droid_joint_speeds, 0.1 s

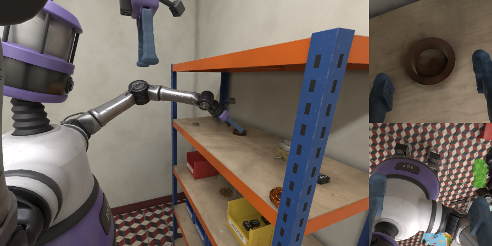R joints 164 13 -110 70 -22 115 -121, 298 -80 317, 0 0 -100, 0 -100 0, 100. L joints 119 24 -123 68 -91 42 -135, 759 206 40, 76 -7 -64, -9 -100 0, 96. Torso joints 272. Camera 244 -479 286, 33 91 -27, 94 -34 1

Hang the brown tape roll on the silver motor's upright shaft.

[0.00, 0.00, 0.00, 0.00, 0.00, 0.00, 0.00, 0.00, -0.19, -0.11, 0.03, -0.29, -0.01, -0.13, -0.10, 0.04, 0.000]
